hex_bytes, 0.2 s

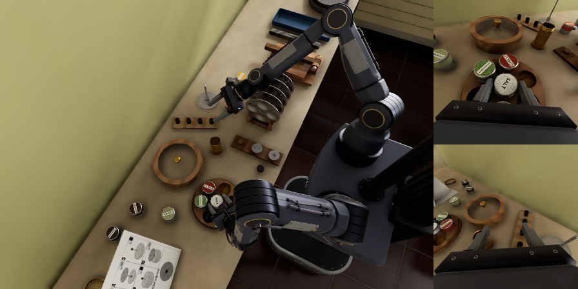R -74 978 619, -80 54 -26, -31 0 95, 71. L -66 1090 274, -42 61 66, 84 -1 54, 57. Base. Camera 1138, -6 90 43, 100 6 0

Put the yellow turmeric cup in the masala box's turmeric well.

8108027EF8008008005B580C8007ED8008008006BB800800800
